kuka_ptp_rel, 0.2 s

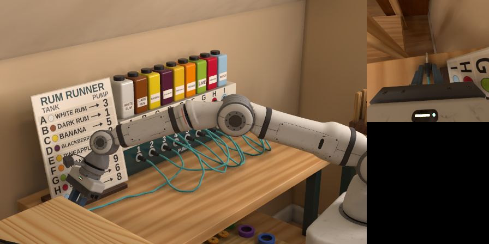R joints -32 67 43 23 46 -62, 739 496 19, 21 46 -86, 97 -19 14, 23. Torso joints 389. Base. Camera -349 1429 799, 56 -76 -34, -80 -59 -1

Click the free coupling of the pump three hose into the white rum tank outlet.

PTP_REL {A1 0.01, A2 0.02, A3 -0.12, A4 -0.02, A5 0.09, A6 0.03}
GRIP(0.0)
